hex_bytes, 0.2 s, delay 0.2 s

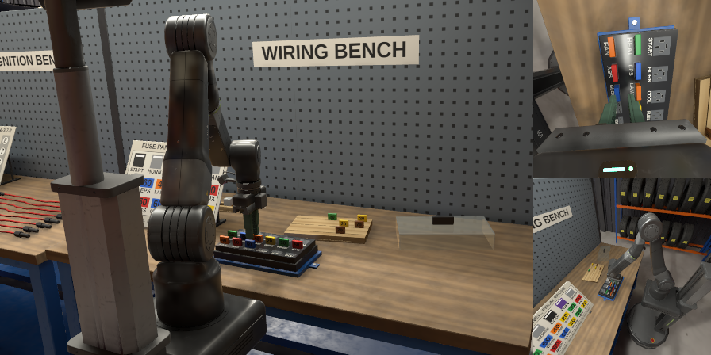R -74 565 1449, 0 100 1, 47 -1 88, 20. Base. Camera 659, -2 27 96, 100 6 0

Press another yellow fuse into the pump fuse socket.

6ED9F58158027EB7A6D1B800800800
